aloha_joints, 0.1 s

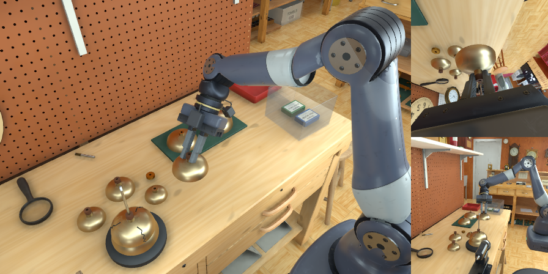R joints -6 32 81 40 78 -114, 484 184 156, -17 62 -77, -96 -28 -1, 17. Torso joints 411. Base. Camera 29 487 715, 58 -46 -67, -63 -77 -2
[-0.097, 0.563, 1.422, 0.704, 1.364, -1.989, 0.15, 0.411, 0.000, 0.000, 0.000]

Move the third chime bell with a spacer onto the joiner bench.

[-0.075, 0.638, 1.477, 0.716, 1.277, -2.090, 0.00, 0.411, 0.000, 0.000, 0.000]
